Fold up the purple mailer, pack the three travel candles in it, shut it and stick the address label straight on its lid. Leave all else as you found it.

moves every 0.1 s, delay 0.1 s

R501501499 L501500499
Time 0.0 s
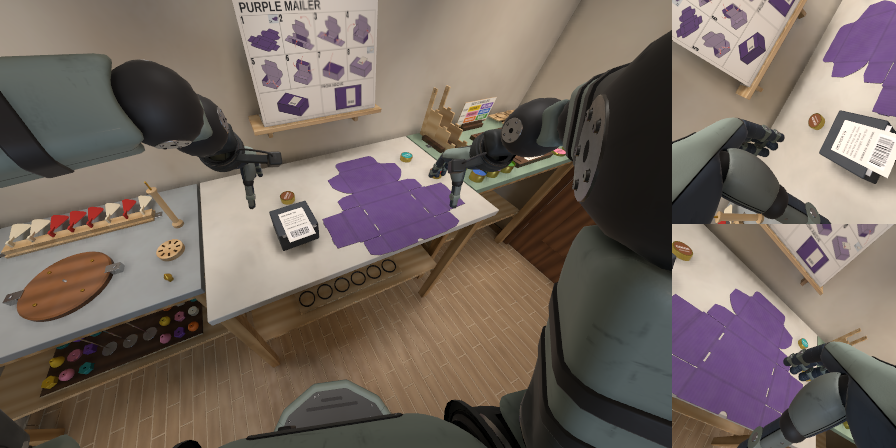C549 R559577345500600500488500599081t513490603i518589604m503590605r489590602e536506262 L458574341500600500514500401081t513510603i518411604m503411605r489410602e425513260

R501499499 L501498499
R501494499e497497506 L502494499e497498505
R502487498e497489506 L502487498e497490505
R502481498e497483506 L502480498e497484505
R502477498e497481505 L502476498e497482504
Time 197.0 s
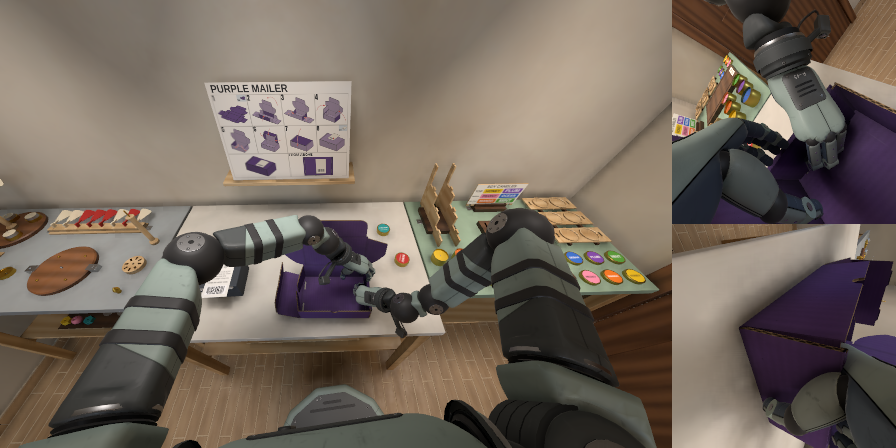C548 R526675330515577562401512510011t512529603i517552605m504553604r489552602e579574311 L514656335494600506400494501062t513495605i517423605m503418606r490426602e439580302

R501500499t500491501i500507500m500507500r500509500 L475480493500497496500t499500500i500501500m500500499r500501500e465495495
R501495499502499500500t501484502i500511501m500510501r500510500 L461480491499493491500t500501500i500502500m500503500e443499485
R500486500497499503500t501480501i500513501m499512501r500511500 L452481488498492489500t500502500i500501499m500506500e436503478
R499477500491499506500t501478500i500513501m499512501r500512500 L450481487498492488500m500509500r500501500e438504472
R501474498486500508500t500485499i500512500m500512500r500513500 L451484487498492488500i500503500m500505500e442506466
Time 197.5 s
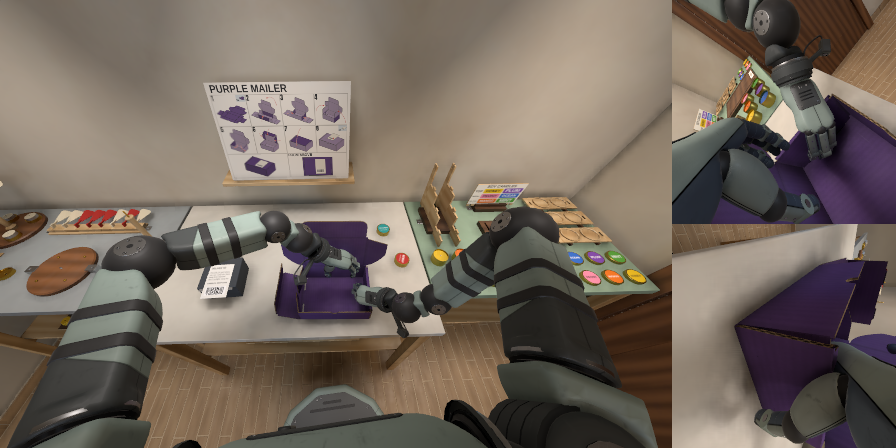C548 R527672330513580559401509509043t513511604i517566606m504566605r489565602e582568309 L498645330505600504400506492055t513492605i517427605m503423606r490428602e412578292

R501475497484500509500t500491500i500511500m500512500r500512500 L451487488499492487500m500505500
R501477497483500509500t500494501i500511500m500512500r501512500 L449493490500494486500t501488499i500507500
R501478497482502509500t500495501i500509500 L447499493502495484500t500500499i500501500m500501500
R500480496483506507500r500505500 L446504494503496483500t500502500m500501500
R498482494485510505500 L446506495503496483500
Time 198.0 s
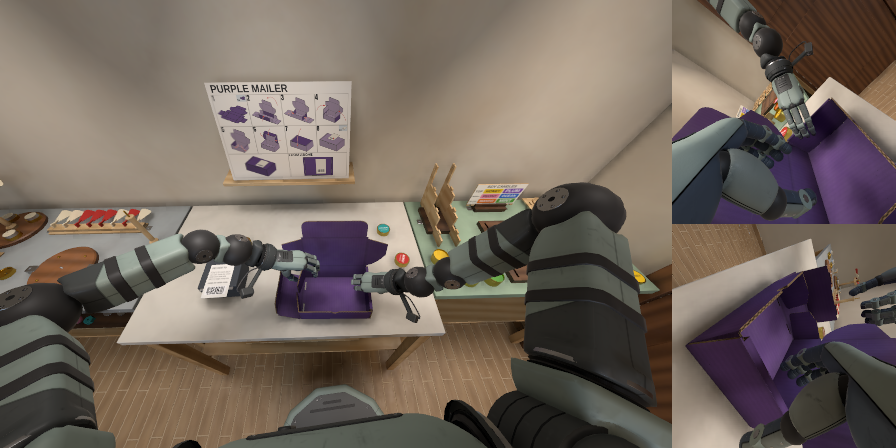C548 R527660328500595533401496510076t513495605i517583606m503583605r490583602e587553305 L472640326530595507407531481045t513488604i517431606m503429605r489429602e387582269

R497485491487513502500e500486495 L447506495503496484500
R497488490488516500500e497487497 L451506495503497485500t500501500
R497491490490517498500 L469505496503498490500
R496492490492518497500 L488503498
R497494490492518497500
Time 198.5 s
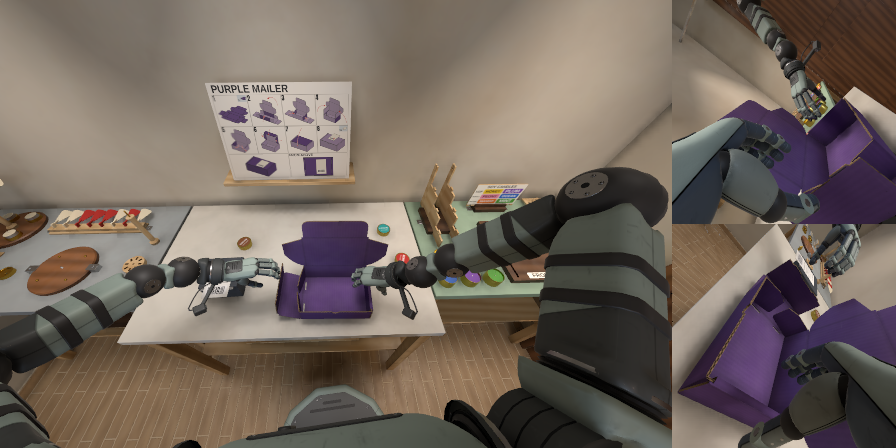C548 R525653324504599511407500536077t513495605i517584606m503583605r489584602e585546303 L451642324551585514418553479050t513492604i517429606m503429606r489429602e380585256

R498495489493518496500
R497496489493518496500
R496495489493518496500
R495496489493518496500
R495497488493518495500
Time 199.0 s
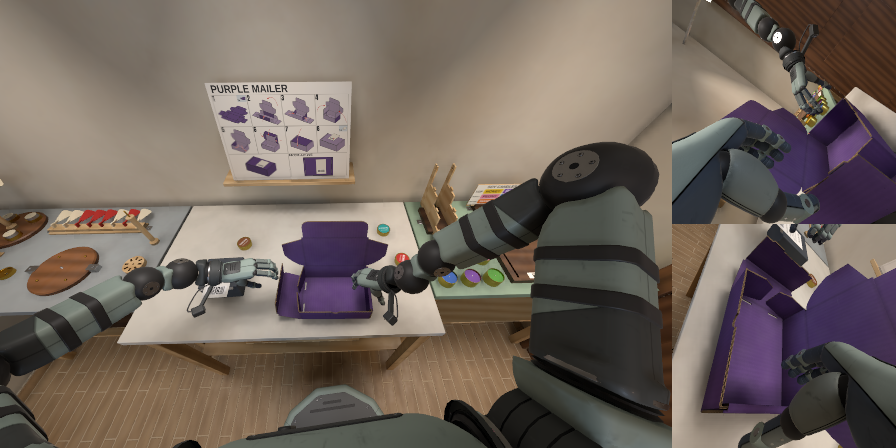C548 R524651318512599497421511560077t513495605i517584606m503583605r489584602e575540304 L451643324551585514418553479050t513492604i517429606m503429606r489429602e380585256

R493499489493518495500
R489502490493518496500
R480515492495513497500
R474529494497508498500
R479539497
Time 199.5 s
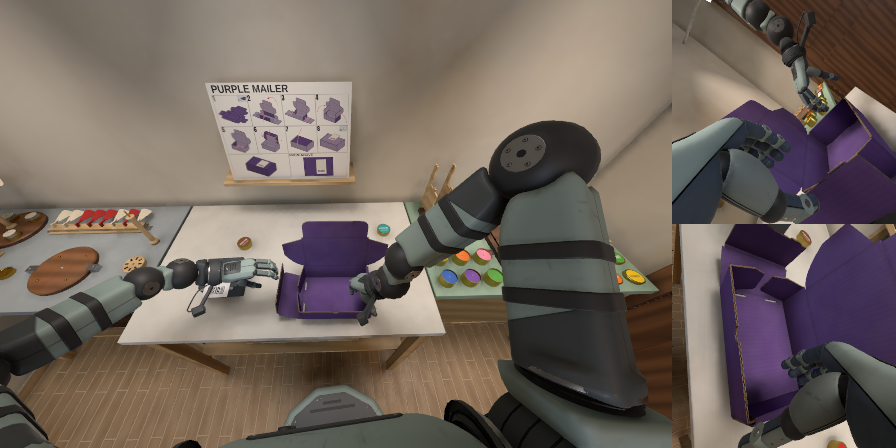C548 R518652313517597482443525579077t513495605i517584606m503583605r489584602e556536306 L451643324551585514418553479050t513492604i517429606m503429606r489429602e380585256

R489542499
R498536500 L502499499
R501527499
R501521498
R500518499
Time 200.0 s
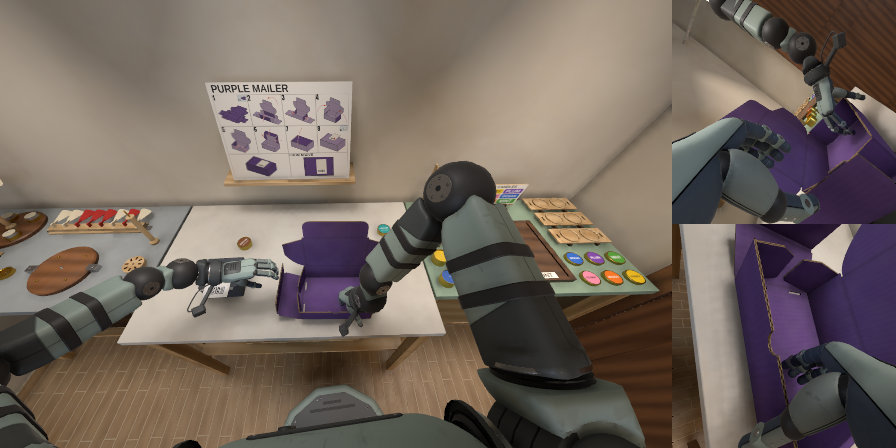C548 R513671312517596480446526580077t513495605i517584606m503583605r489584602e545553312 L452643324551585514418553479050t513492604i517429606m503429606r489429602e380585255

R500511499
R502506499
Ri501502499m500502500
hold
Ri501502498m500503500
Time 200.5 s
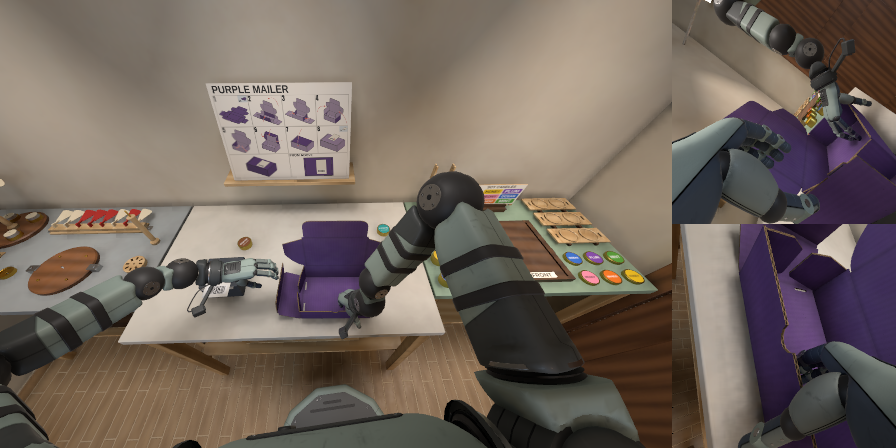C548 R512674313516597482445524580075t513495605i517582606m503582605r489584602e544557314 L451643324551585514418553479050t513492604i517429606m503429606r489429602e380586257

Ri501503499
R503506498i501503499m500504500 L499502499501499497500
R503507498m500505500 L494507496504497491500
R502508498i501504499 L489511493507496487500
R502508498t500501499m500505500 L487514492508495485500
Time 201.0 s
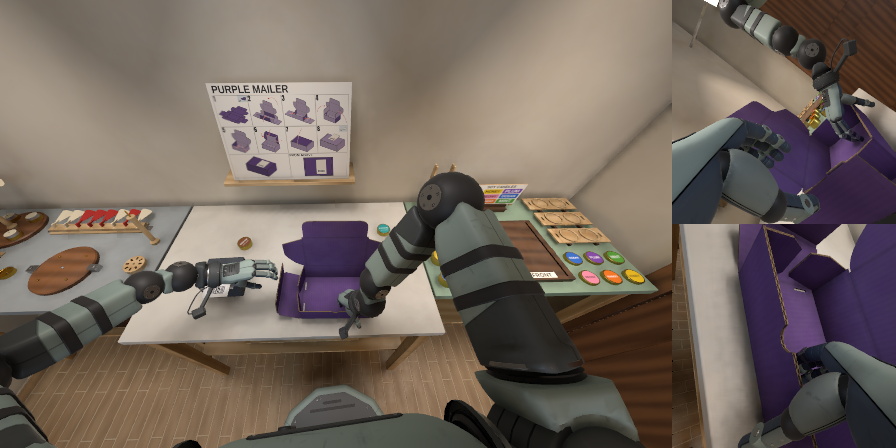C548 R512675313515597482445523580075t513495605i517582605m504582605r489584602e544558314 L450644324555581517421558479050t513492604i517429606m503429606r489429602e380587255

Rm500506500 L490518493508495486500
L494525494506496489500e506527494
Rt500499500i502505500m500507501 L499529497504498493500e509527499
L503531499502499497500
Rm500508500 L509526500
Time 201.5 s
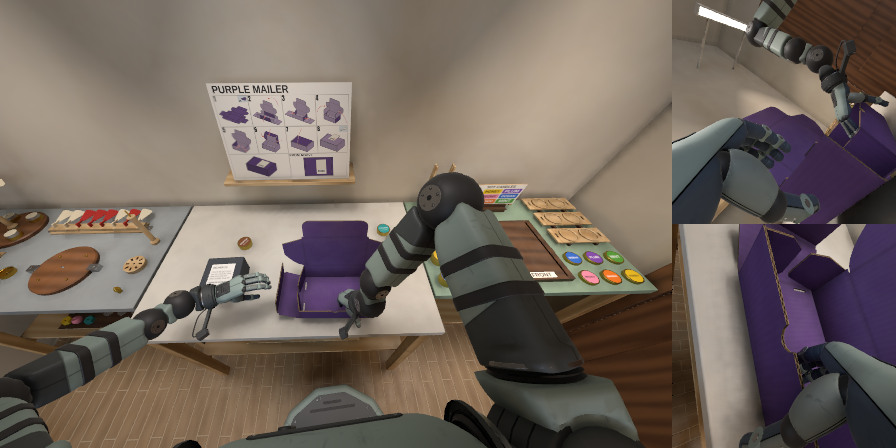C548 R512675314515597483445522581074t513496604i517582605m503582605r489584602e544558315 L446654321569566530437575482050t513492604i517429606m503429606r489429602e382599251

Rm500508500 L513519500
Ri502506498 L516514500
Rm500508500 L516512500
Ri502507498m500509500 L517512500
R502508498496500498500 L517512500
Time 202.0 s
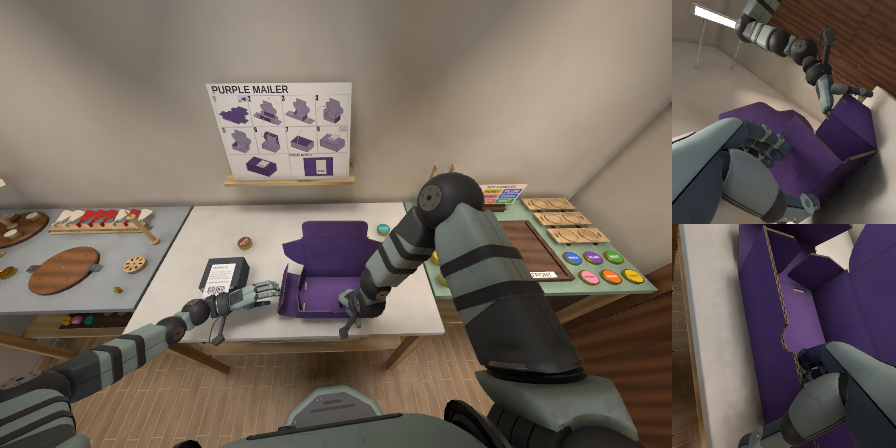C548 R512675314515597483445522581075t513495604i517582606m504582605r489584602e544558315 L452664321570565531437576482050t513492604i517429606m503429606r489429602e386606254

Rm499510500 L517508500
Ri502507498 L518499500
L518493501500501500500
Ri502507498m499510500 L518492503500502500500i501500500
L517493505500504501500
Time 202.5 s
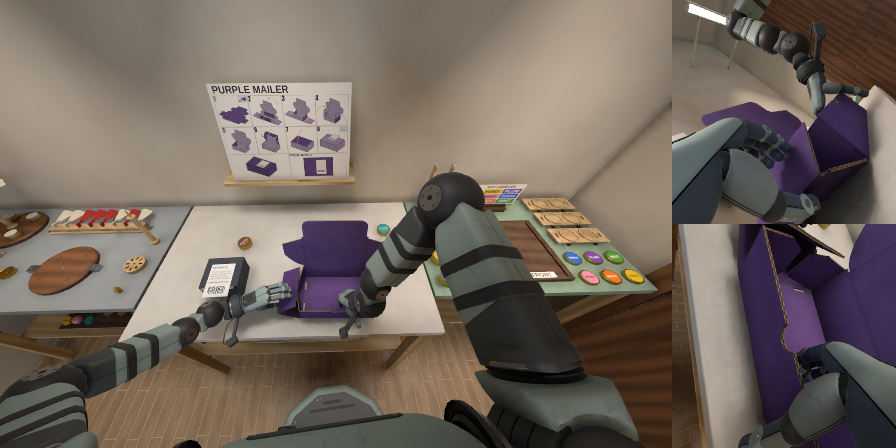C548 R512675314515597483446523581076t513495604i518584605m503582605r489584602e544558315 L461666321570565531437576482050t513492604i517429605m503429606r489429602e389608257

Rm500511500 L517493507499506503500
L517494510499509505500i500501499
Ri500502499m500512500 L519495512499511506500
Ri500502500 L519498513499512507500
Ri500501500m500513500 L519500513499513508500
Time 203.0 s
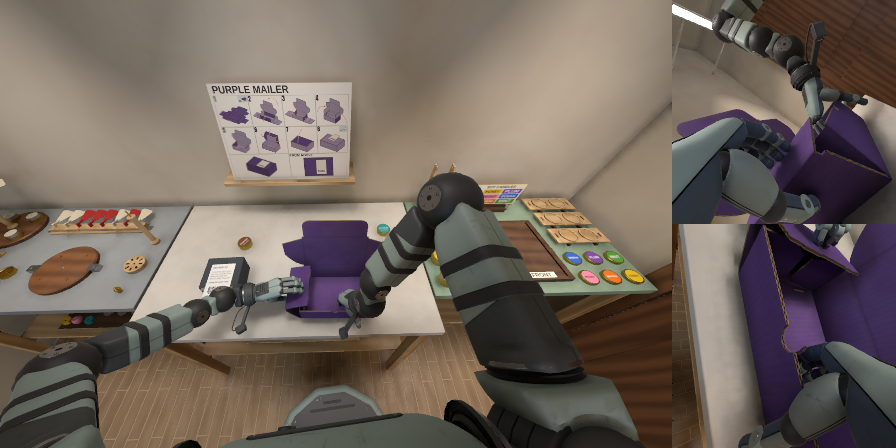C548 R512675314515597483446523581077t513495604i519587604m503582605r489584602e544558315 L470663325569570519430571491051t513493604i518429605m503429606r489429602e393605269

L517502512501511509500
Ri499500500m500513500 L514503509504507510500i499501501
Rm500514500 L510505504507503511500e504492509
Ri499499500 L507506501511499512500
L505507500513498512500t499498500
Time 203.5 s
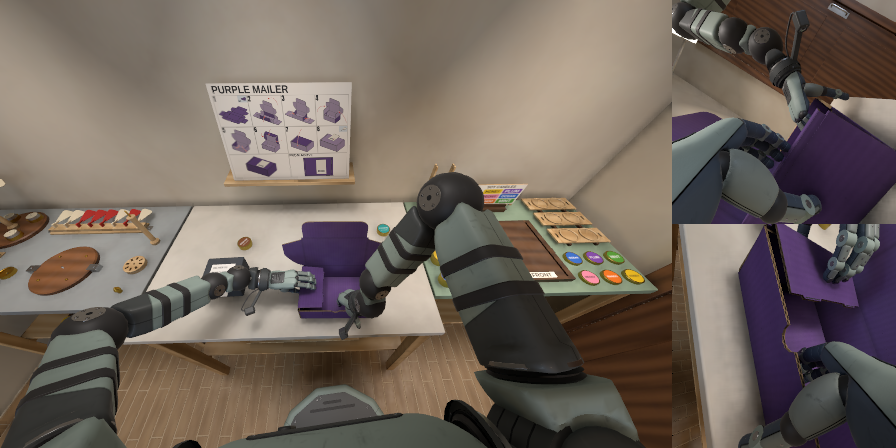C548 R512675314515597483446523581077t513495604i519586605m503582605r489584602e544558314 L476664329560579514420560504051t513493604i518429605m503429606r489429602e398600277

Ri499498500m501515499 L505507499514497513500
L505506499511498511500t498497500
Ri499497500m501516499
Rm501516499
Ri499497501m501517499 Lt499497501i501500500
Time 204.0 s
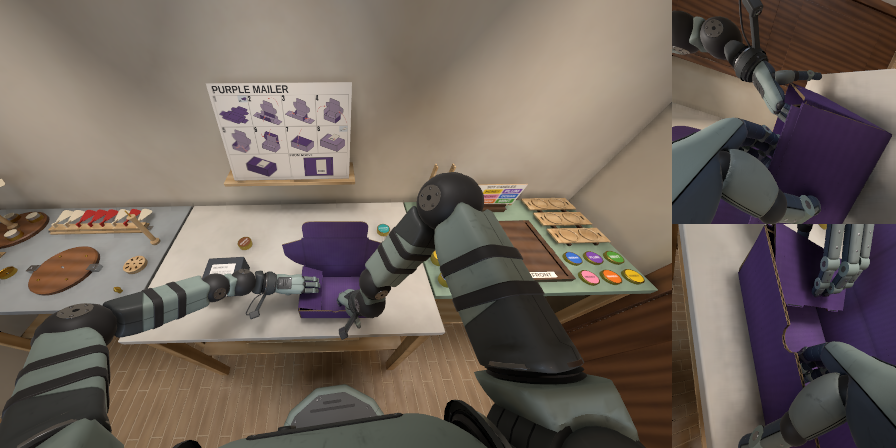C548 R512675314515597483446523581076t513495604i518585605m503582605r489584602e544558315 L477667329543585531410542511051t512493604i517430605m503429606r489429602e396597277

Ri499498501
Ri499498501 L501501501t500499500m500504500r500504500
Rm500518499 Lt500502500m500507500r500507500
L501502500501499501500m500510500r500510500
L501503500502498502500m500511500r500511500
Ri500498500m500519498 L500504501504498504500t501492500i500504500m500501499r500502500
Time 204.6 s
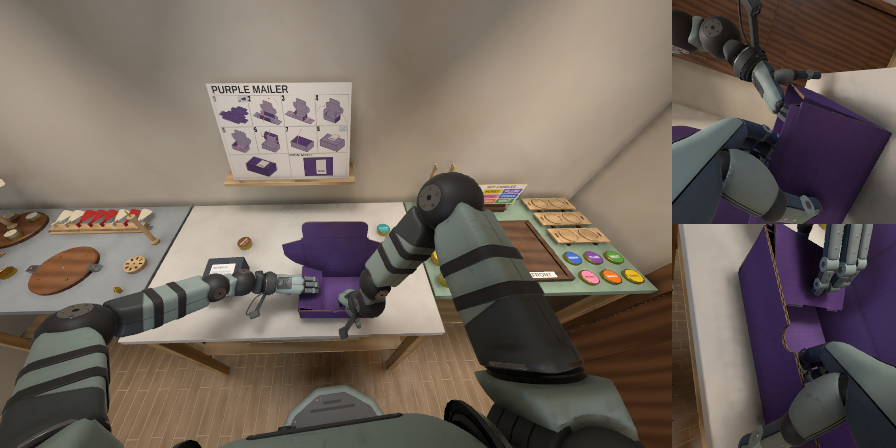C548 R512675314515597483446523581076t513495604i517583605m503582605r489584602e544558314 L477667329542585533409541511050t512495605i518429605m503437606r489437602e396597277

L500504501505498506500t501490500m500497499
R502509499 L500505501507497507500t501490499i500504499m500497499r500498500
Ri501500500m500519498 L501505501507496508500i500504500m500502500r500501500
Ri501502500 L501506502508496509500i500506500m500505500r500503500
Rm500520497 L501506503508496509500t500494500i499506500m500505500r500504500
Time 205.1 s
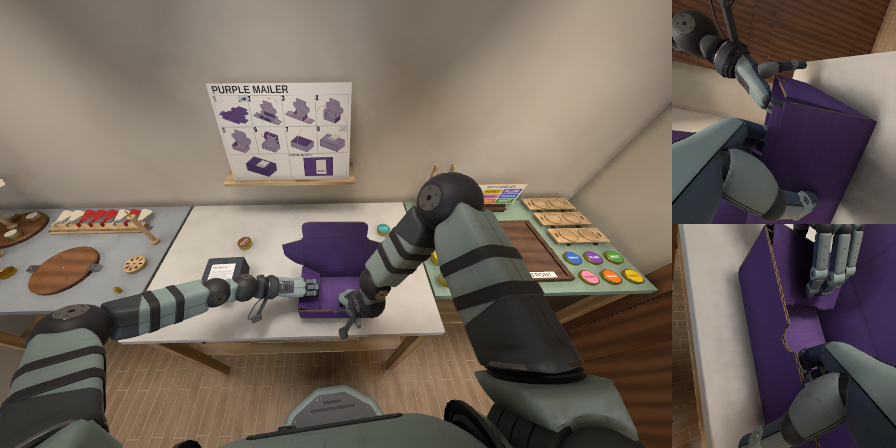C548 R512675314515597483446523581075t513495604i517582605m503582605r489584602e544558315 L477669330532585542405531510042t513489604i518432605m503437605r489439602e395596277

L500507503509495509500t500493499i499507499m500505499r500504500
Ri500502500 L499508503509494509500t500491499i500507499m500505499r500503500
L499508503509494509500t500490499r500503500
Rm500520497 L499507502508494508500t500490499i500506500m500504500r500503500
L499505502507495507500t501490499i500506500m500505500r500503500
